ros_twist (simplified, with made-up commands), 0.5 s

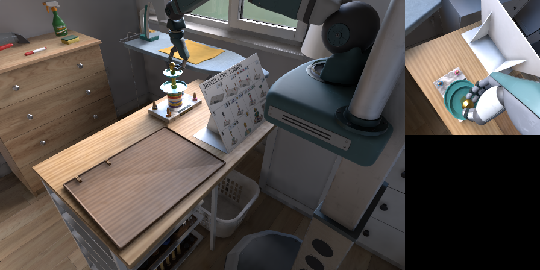R 764 -50 1061, 59 18 -79, -75 -24 -61, 20, tips 14 29 124, 24 62 125, 6 66 125. Base. Camera -139 668 1534, 56 -56 -61, -71 -71 0

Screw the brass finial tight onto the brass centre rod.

twist: {linear: {x: -0.001, y: 0.000, z: 0.001}, angular: {x: -0.01, y: 0.02, z: -0.23}}
gripper: {position: 0.019}
thumb: {thumb_x: -0.009, thumb_y: -0.029, thumb_z: 0.008}
index: {index_x: 0.002, index_y: 0.013, index_z: 0.003}
middle: {middle_x: 0.000, middle_y: 0.014, middle_z: 0.003}
cmd_vel: {linear: {x: 0.000, y: 0.000}, angular: {z: 0.000}}
